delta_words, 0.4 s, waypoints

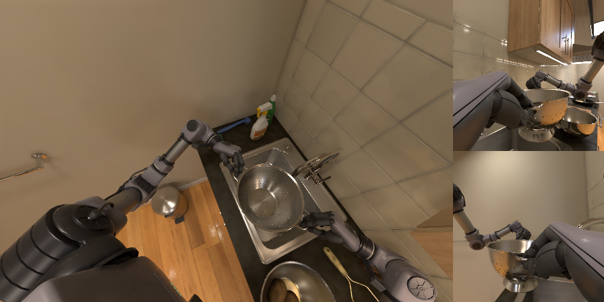R 255 549 25, -84 54 12, -24 -55 80, 0, tips 14 47 123, 21 51 125, 5 47 124, -12 43 56, -28 40 51. L 36 551 204, 29 54 -79, -82 56 8, 0, tips 13 -47 122, 21 -50 125, 5 -48 124, -12 -43 56, -28 -40 51. Base. Camera 1732, 0 88 48, 100 0 0

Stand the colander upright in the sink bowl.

R right 2 down 54 away 14 tipaway 8 ccw 8 tipright 23t507532481i498480490m500483488r500499500l500500500 L left 5 down 54 away 14 tipaway 24 cw 6 tipright 3t507470482i498520490m500516489r500501501l500500500 B500500500
